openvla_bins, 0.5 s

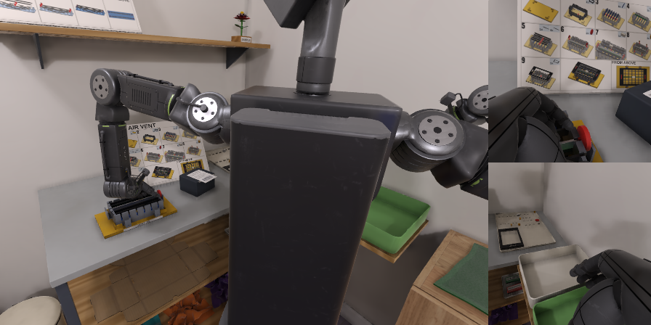R 456 -47 702, -55 75 37, 11 -37 92, 81, tips 13 -10 103, 18 89 104, 3 90 105, -11 90 102, -24 88 86. L -343 114 946, 52 46 72, 65 33 -68, 25, tips 13 -14 104, 13 -66 105, 5 -36 62, -9 -34 56, -18 -33 50. Base. Camera 578, 4 -92 -40

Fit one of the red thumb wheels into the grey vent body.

128 128 128 128 128 128 255 128 128 128 128 128 128 128 128 128 128 128 128 128 128 128 136 132 134 128 128 128 79 128 128 128 128 128 128 128 128 128 128 128 128 128 128 128 128 128 128
